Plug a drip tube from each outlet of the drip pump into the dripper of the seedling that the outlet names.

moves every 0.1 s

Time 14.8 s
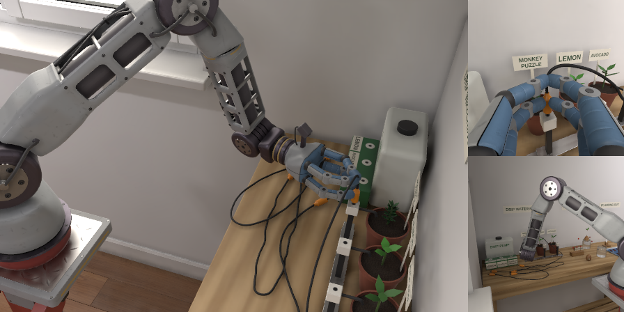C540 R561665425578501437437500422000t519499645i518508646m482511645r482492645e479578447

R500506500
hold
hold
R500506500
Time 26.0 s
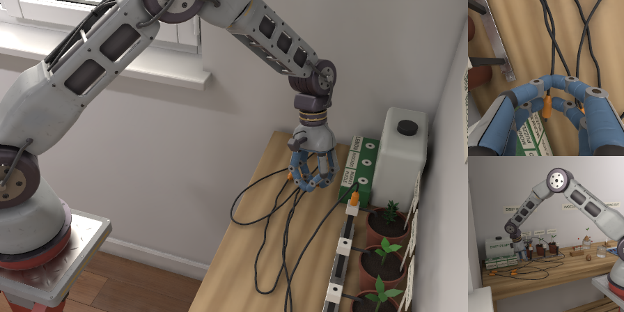C540 R547687449510593465420528553000t518503643i518512643m482513645r482490645e475569440

R504485507475477497500
R504486507475478497500
R505487506475478497500
R506489506475477496500
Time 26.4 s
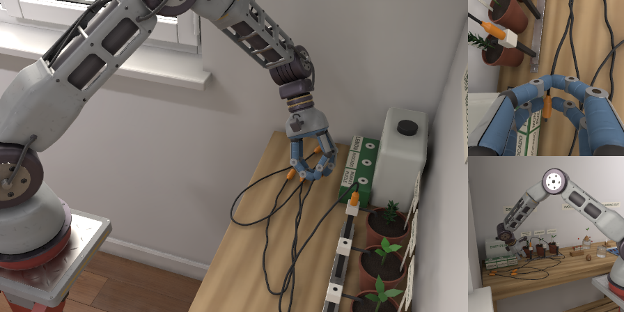C540 R550681451530575441411544511000t518503643i518512643m482513645r482490645e471571450

R507490506475477496500
R507490506475478496500
R508491505475478497500
R509492504475477497500
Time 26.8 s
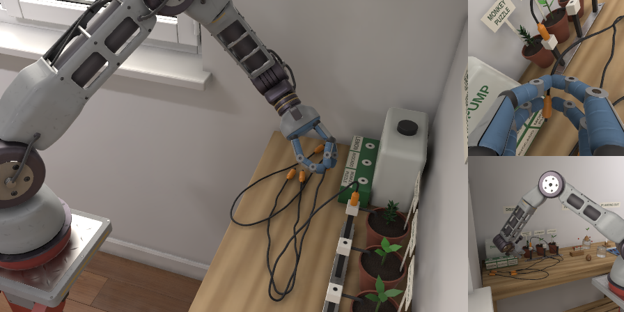C540 R554676453554549432417545466000t518503643i518512643m482513645r482490645e469574458

R510492504475477496500
R511493504475477496500
R512494504475477497500
R515494502476477497500
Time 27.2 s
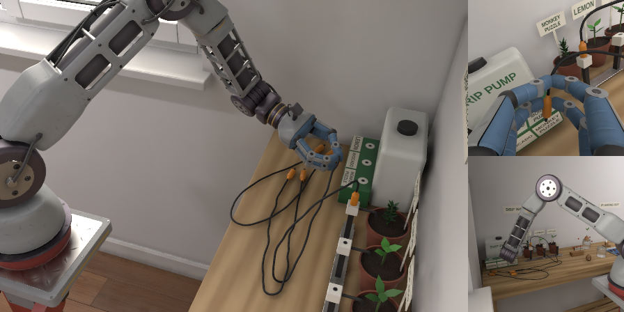C540 R559672455575526440434531431000t518503643i518512643m482513645r482490645e470577461

R517495502476478496500
R520497501476478496500
R523500501479480497500
R526505499485486498500
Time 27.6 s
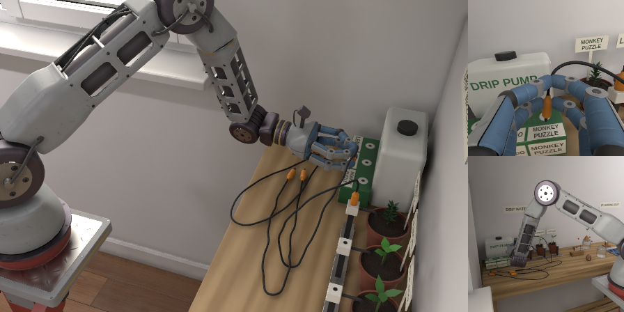C540 R569671456593504463463505407000t518503643i518512643m482513645r482490645e476582458

R525509498491492498500
R518511498496496499500
R509509498
R503505499
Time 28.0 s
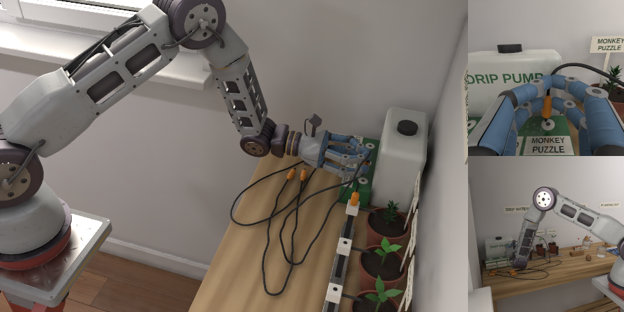C540 R575675456595500468468500405000t518503643i518512643m482513645r482490645e481588456

hold
hold
R501502500495500500500
R502503500491500499500
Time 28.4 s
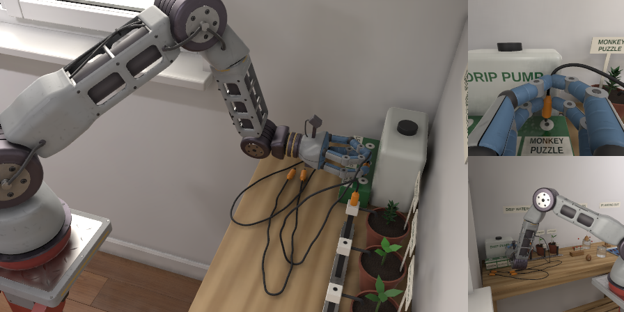C540 R575675456595499468468496405000t518503643i518512643m482513645r482490645e482589456

R502505500493500500500
R501505500497500500500
R500506500
R500507500
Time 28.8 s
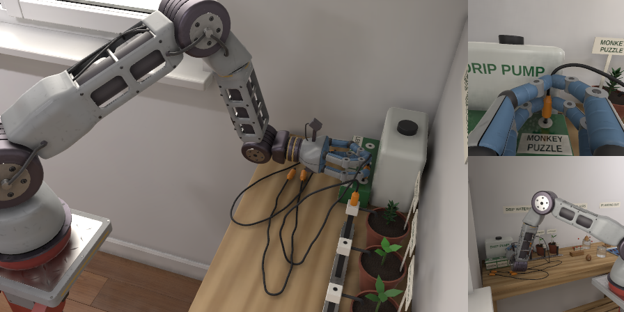C540 R576677456595497468468491406000t518503643i518512643m482513645r482490645e483593456

R500506500
R500506500
R499505500
hold
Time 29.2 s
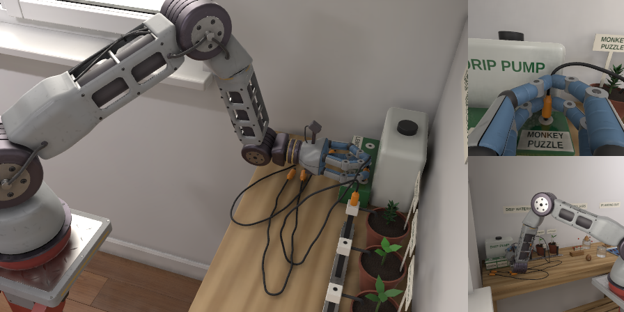C540 R576679456595497468468492406000t518503643i518512643m482513645r482490645e484594457

hold
hold
R500506500
R499510501
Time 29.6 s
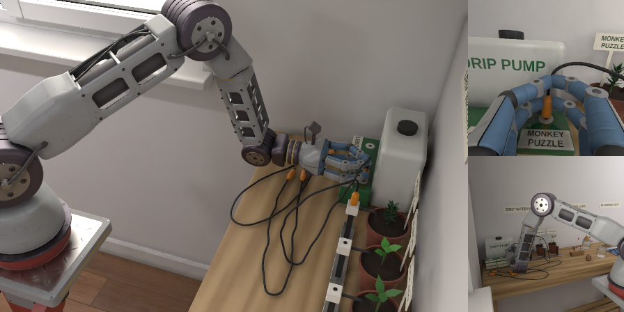C540 R576679456595496468468492406000t518503643i518512643m482514645r482490645e484595457

R499511501
R498513501
R498514500
R499512500
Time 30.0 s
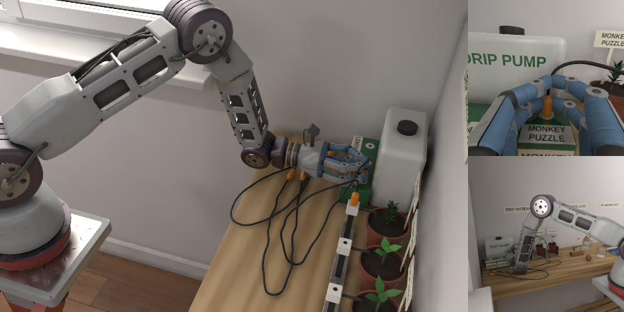C540 R575681457595495468468492406000t518503643i518512643m482514645r482491645e484597457

hold
hold
R500507500
R500504499
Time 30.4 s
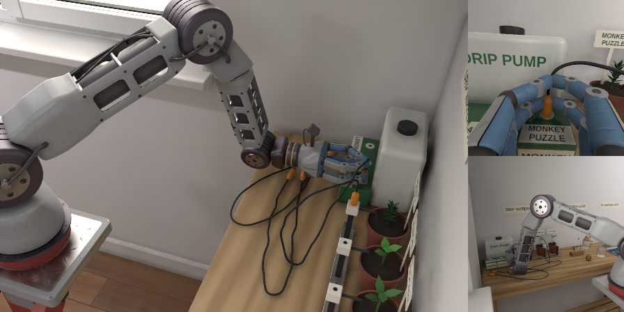C540 R576681457595496468468492406000t518503643i518512643m482514645r482491645e484597458

R500501499t500533470
R500499500
hold
hold
Rt500529474i500454464m500448457r500549457
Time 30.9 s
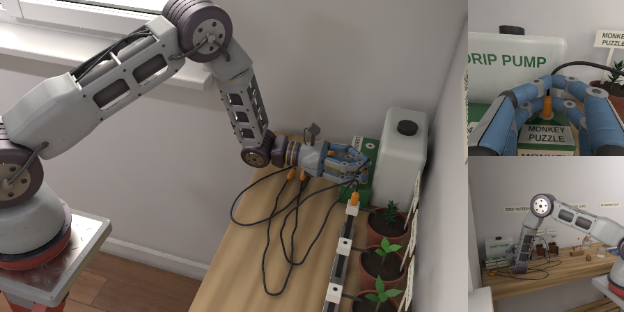C540 R576681457595497468468491406000t518503643i518512643m482513645r482490645e484596457

R500501500t500512490i500470484m500465480r500531480
Rt500488501i500495500m500493498r500503498
Rt500479503i500506503m500504501r500492501
R501501500t500480503m500505501r500491501
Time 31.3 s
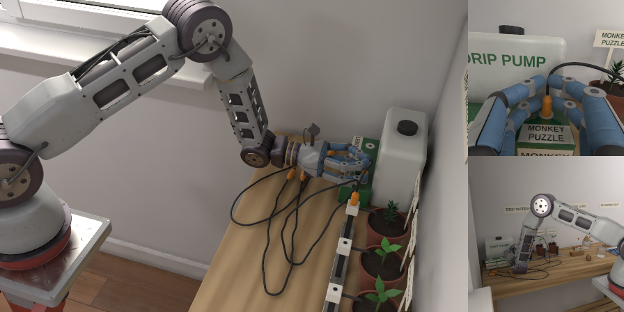C540 R575681456595497468468492406008t518488645i518512645m482516646r482486646e484596457

Rt500488502i500510503m500505501r500492501
Rt500497501i500508502r500496501
Rt500501500m500501500r500500501
Ri500501500m500499500r500501500
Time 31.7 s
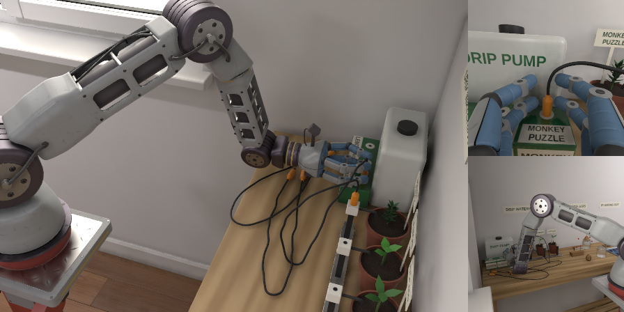C540 R576681456595497468468492406023t518481646i518520647m482519647r482481647e484596457

Rt500501500i500498500
hold
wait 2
R492499503i500499500r500501500
R484497507501501500500
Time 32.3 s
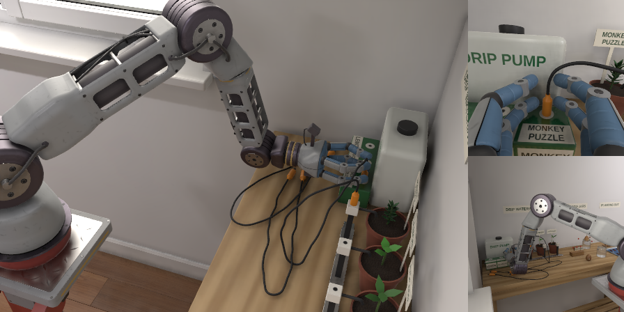C540 R575681457595497468468492406020t518482647i518518647m482518647r482482647e484596458

R477495514507504501500
R474495519514508502500
R477494521522512503500
R483495519527515505500
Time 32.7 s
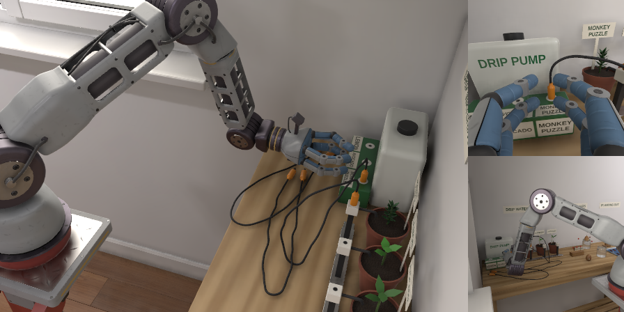C540 R564679463591507459458508409020t518482647i518518647m482518647r482483647e476589465

R488493517529517505500
R490494516529517505500
R491495515529516505500
R492495515529516505500
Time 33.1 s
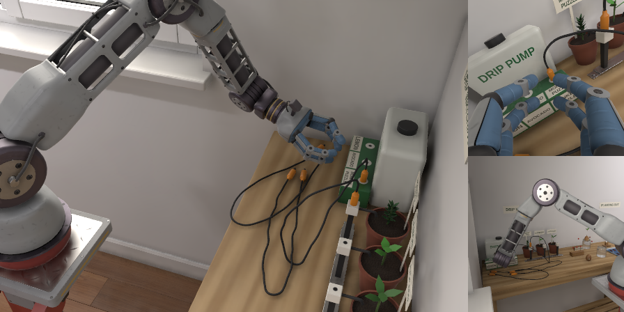C540 R559678469578533447437538432020t518482647i518518647m482518647r482483647e468580466

R493494514529516505500
R494495514529517505500
R495495513529517505500
R496495513529516505500
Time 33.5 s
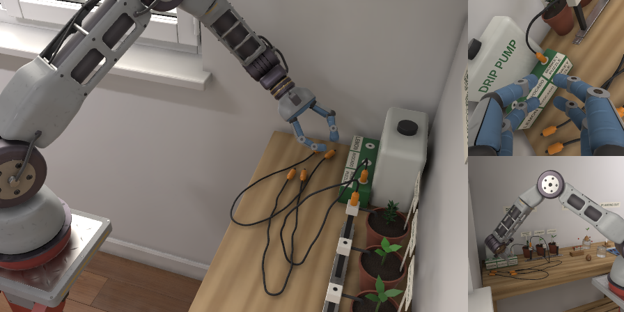C540 R556676476561561450422554470020t518482647i518518647m482518647r482483647e465573463

R496495513529516505500
R496496513528516505500
R496496513529516505500
R496497513529516505500
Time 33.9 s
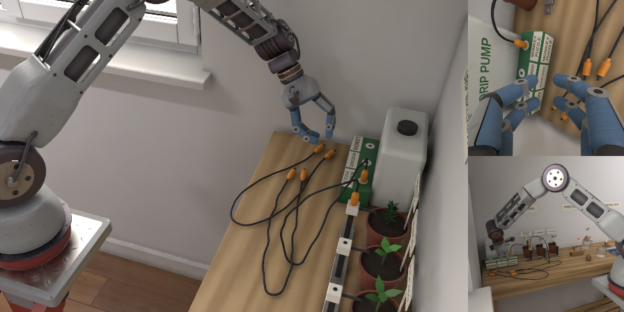C540 R554675482546582467416552512020t518482647i518518647m482518647r482483647e464567456

R497497514529516505500
R497499516529516505500
R497499516529516505500
R497502517528515505500
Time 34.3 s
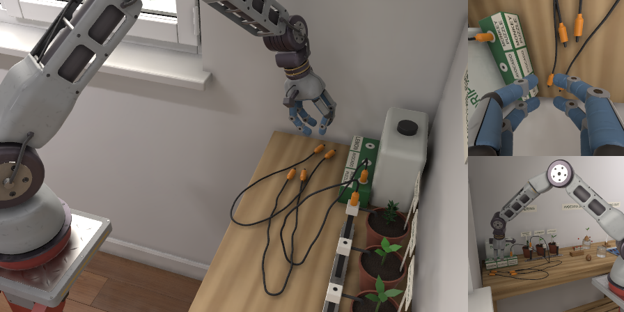C540 R552675489535593495420533550020t518482647i518518647m482518647r482483647e464563450

R498504517525514504500
R498507516521511503500
R498510512513507502500
R499512507506503501500
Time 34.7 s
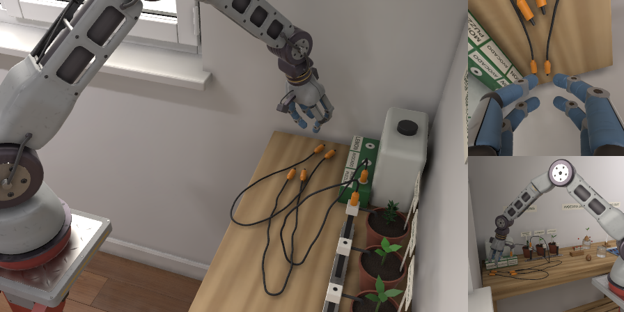C540 R551677496532593516429513569020t518482647i518518647m482518647r482483647e466563447

R500508503
hold
hold
hold
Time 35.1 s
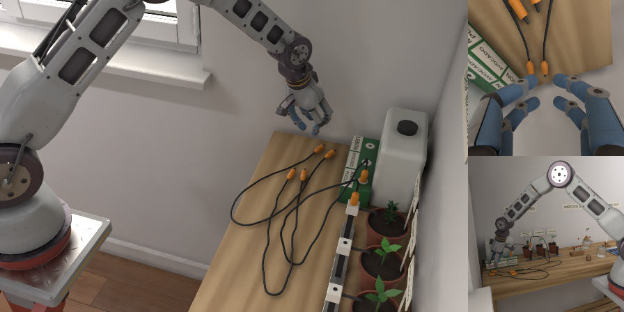C540 R551679497532593518429510570020t518482647i518518647m482518647r482483647e466564447

R501506499498500503500
R504513499496500507500
R506521498492500513500
R507525497489500519500
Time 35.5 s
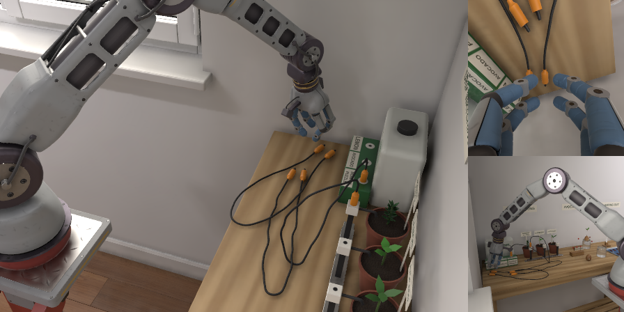C540 R552684496522597512429507570020t518482647i518518647m482518647r482483647e471570449

R506529497489500520500
R505530498490500517500
R503527499494500510500
R501523500
